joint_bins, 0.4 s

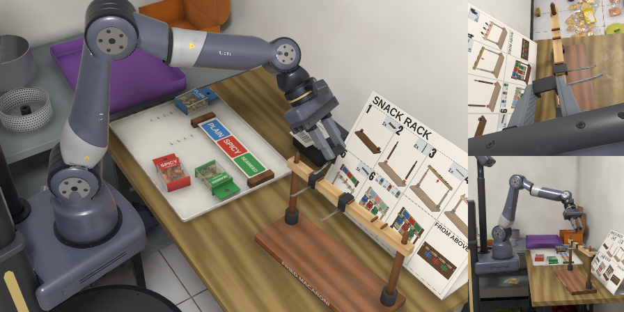R joints 34 25 76 -38 55 -113, 455 -398 309, 9 -67 -74, -99 -11 -2, 30. Torso joints 451. Base. Camera -328 -943 1121, 50 55 -67, 74 -68 0

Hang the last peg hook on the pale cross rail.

153 161 103 98 115 147 58 128 128 128 128
